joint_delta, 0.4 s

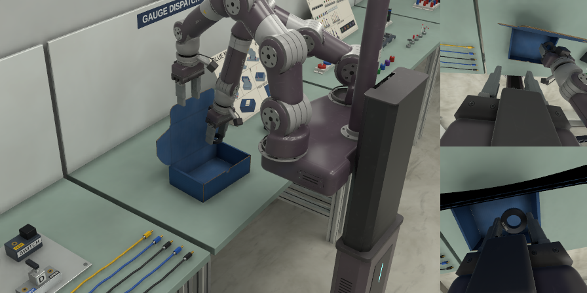R joints -20 65 -9 111 105 -5 -82, 479 -56 139, 22 -1 -97, -6 -100 0, 54. L joints -10 9 34 86 3 49 4, 456 112 366, 3 -4 -100, -7 -100 4, 52. Torso joints 881. Base. Camera -586 1309 1174, 52 -67 -53, -79 -62 2

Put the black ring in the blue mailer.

R503456842234157499841490 B500500500
